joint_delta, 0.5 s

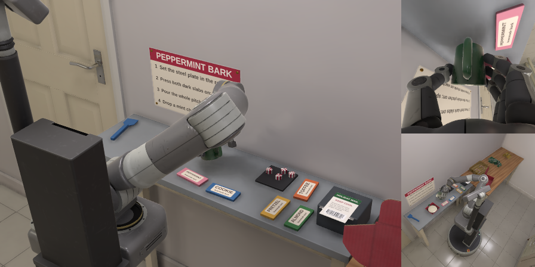R joints 88 50 90 127 -46 46 -143, 521 2 101, 29 45 -84, -86 51 -2, 66, tips 0 -44 176, 30 40 178, 0 46 178, -30 41 178. Torso joints 670. Camera -762 -854 1049, 71 49 -51, 55 -84 -5

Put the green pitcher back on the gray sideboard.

R619499482584547287635485t500525494i500489498m500483498r500487498
